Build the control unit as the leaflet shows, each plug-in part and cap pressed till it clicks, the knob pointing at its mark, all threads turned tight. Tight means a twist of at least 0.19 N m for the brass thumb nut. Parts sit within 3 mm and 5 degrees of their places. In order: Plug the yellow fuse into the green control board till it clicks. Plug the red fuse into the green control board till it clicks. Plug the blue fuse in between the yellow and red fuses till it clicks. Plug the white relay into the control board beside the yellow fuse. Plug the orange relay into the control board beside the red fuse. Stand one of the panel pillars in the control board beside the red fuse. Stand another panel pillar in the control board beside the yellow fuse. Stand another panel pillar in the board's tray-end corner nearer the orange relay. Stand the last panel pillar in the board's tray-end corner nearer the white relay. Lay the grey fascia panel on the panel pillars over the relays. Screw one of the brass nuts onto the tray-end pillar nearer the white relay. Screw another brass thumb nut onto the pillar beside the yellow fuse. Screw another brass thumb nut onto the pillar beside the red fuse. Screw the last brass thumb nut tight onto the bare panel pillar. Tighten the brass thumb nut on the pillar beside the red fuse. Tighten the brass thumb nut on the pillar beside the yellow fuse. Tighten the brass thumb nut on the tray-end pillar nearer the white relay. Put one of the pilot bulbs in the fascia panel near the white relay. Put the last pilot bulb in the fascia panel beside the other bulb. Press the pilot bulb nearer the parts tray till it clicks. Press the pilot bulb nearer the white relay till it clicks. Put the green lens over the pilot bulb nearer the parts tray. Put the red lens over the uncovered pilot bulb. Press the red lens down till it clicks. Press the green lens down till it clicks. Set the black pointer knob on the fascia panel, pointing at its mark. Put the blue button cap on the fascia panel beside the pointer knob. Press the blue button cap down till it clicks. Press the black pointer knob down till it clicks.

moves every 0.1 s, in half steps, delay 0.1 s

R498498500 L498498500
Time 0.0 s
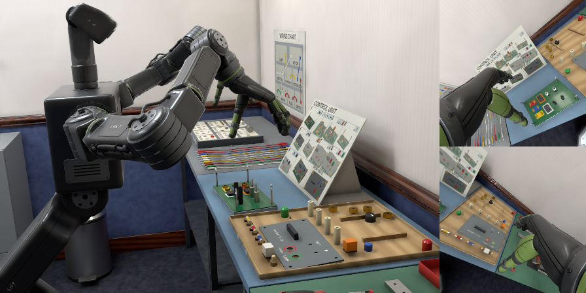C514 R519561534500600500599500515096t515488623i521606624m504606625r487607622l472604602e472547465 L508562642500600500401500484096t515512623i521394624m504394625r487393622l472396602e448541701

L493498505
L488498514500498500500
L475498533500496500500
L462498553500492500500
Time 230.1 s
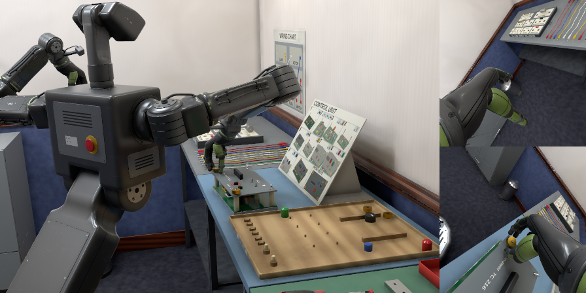C514 R490621662500600501436499577033t515523624i524570625m506571625r490540566l478539559e540546582 L367562712500600500469500405096t515512623i521394624m504394625r487393622l472396602e311560654

R500498498500420500500e488594528
R500498498500402500500
R502496498500392500500
R502496498500390500500
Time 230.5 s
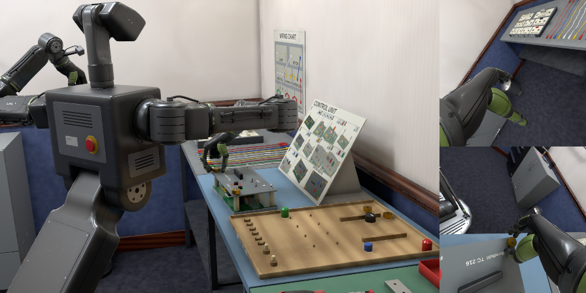C514 R491621662500600501404500529033t515523624i524570625m506571625r490540566l478539559e538565587 L367562712500600500469500405096t515512623i521394624m504394625r487393622l472396602e311560654

R500496498500406500500e444498578
R500496498500426498500
R502496498500456498500
hold
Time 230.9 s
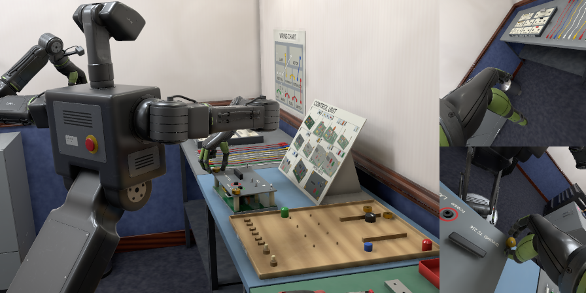C514 R491621662500600501408500461033t515523624i524570625m506571625r490540566l478539559e527566602 L367562712500600499469500405096t515512623i521394624m504394625r487393622l472396602e311560653

hold
Rt500504500i500496500m500496500
Rt500503500i500497500m500497500
Rt500506499r500500499
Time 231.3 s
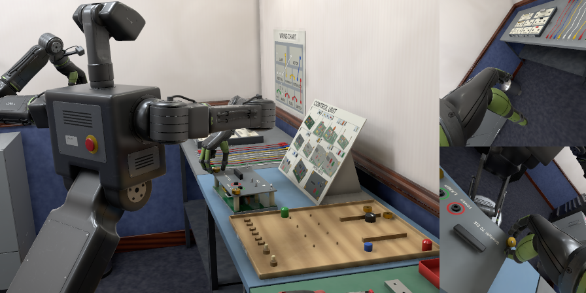C514 R491621662500600501411500455032t515524624i524570625m506570625r490540566l478539559e525566604 L367562712500600500469500405096t515512623i521394624m504394625r487393622l472396602e311560653

Rt500504500i500496500m500496500r499500500
Ri500496500r499500500
Rt500497500i500496500m500496500r500500501
Ri500495500m500496500
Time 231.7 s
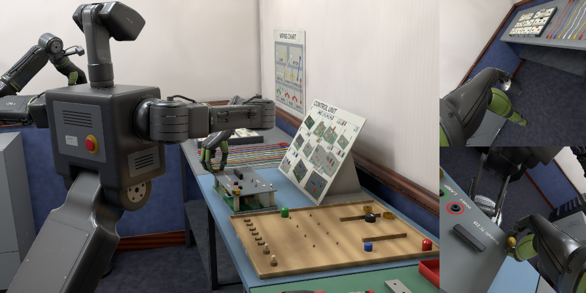C514 R491621662500600501411501455022t516528624i524565625m506566625r490540566l478539559e525566604 L367562712500600500469500405096t515512623i521394624m504394625r487393622l472396602e311560653

Rt499500500i500498500m500501500
Rt500508499i499498499m500498499r500500499
Rt501515497i499496498m500495498r500500497l501500497
Rt501515496i499495498
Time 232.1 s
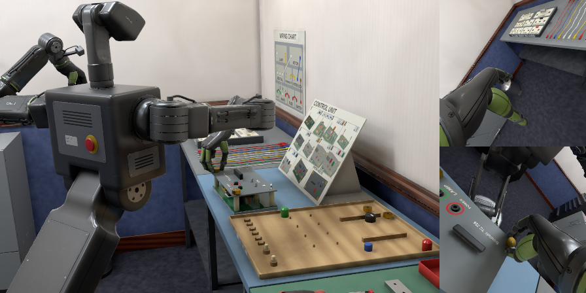C514 R491621662500600501411501455021t515528624i524562625m506565625r490540566l478539559e525566604 L367562712500600500469500405096t515512623i521394624m504394625r487393622l472396602e311560653

Rt501510497r500500497
R498498498500502500500t501510498m499494498r500500497l501500498
R499498496500522500500r500500497l501500498
R499498496502548500500t501511497r500500497l500500498e534498463
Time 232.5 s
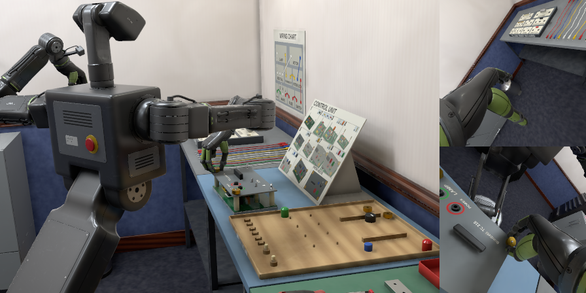C514 R491621662500600501410501456018t515530624i523562625m507564625r490540563l479539556e525566604 L367562712500600500469500405096t515512623i521394624m504394625r487393622l472396602e311560653

R499500496502574500500t501513497r500500497l500500498
R499500496500592500500l500500498
R499500496500600500500t501513496i499495499m500494498r500501497l500501498e548490426
R498500498500600500500t502515495i499494498m500493497l500501498
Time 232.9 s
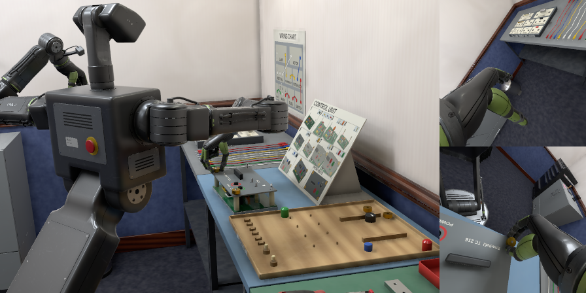C514 R491621662501600501400501504018t515530624i523561625m506564625r490540559l479540553e534566592 L367562712500600500469500405096t515512623i521394624m504394625r487393622l472396602e311561654

R498500498502592500500m500492497e531462442
R500500498502580500500r500501499l500501499e518446462
R502500498500574500500
R502500498500568500500r499501499l500501499
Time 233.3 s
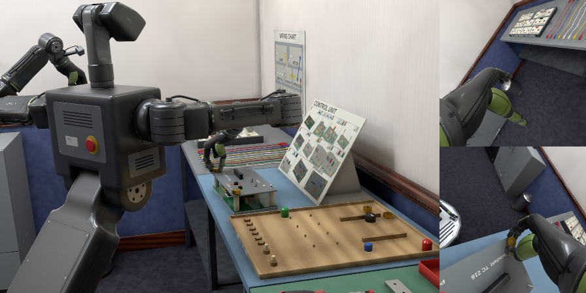C514 R490620662501600501425500566017t514530624i523561625m506564625r490541557l478541552e541558581 L367562712500600500469500405096t515512623i521394624m504394625r487393622l472396602e311560654

R503500496502562500500e496446497
R503500496500560500500t501513496m500493497r499501499
R503500496500562500500t501511497i499495499r500502499
R502500498500570500500t501512497i499494499m500492497
